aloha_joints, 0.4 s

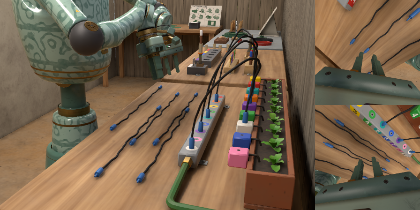R joints 51 28 -72 119 90 -139 82, 387 -118 164, 30 -15 -94, 68 -65 32, 25. L joints 51 45 -79 123 79 -113 52, 361 193 116, 22 11 -97, -84 -49 -24, 25. Torso joints 471. Base. Camera 746 -1316 439, -28 92 -29, 96 29 0
[0.889, 0.787, -1.375, 2.147, 1.382, -1.973, 0.911, 0.23, 0.898, 0.489, -1.262, 2.082, 1.578, -2.429, 1.438, 0.23, 0.471, 0.000, 0.000, 0.000]

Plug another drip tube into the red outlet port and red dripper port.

[0.947, 0.781, -1.487, 2.161, 1.575, -2.198, 0.949, 0.20, 1.052, 0.504, -1.513, 2.082, 1.818, -2.462, 1.436, 0.20, 0.470, 0.000, 0.000, 0.000]
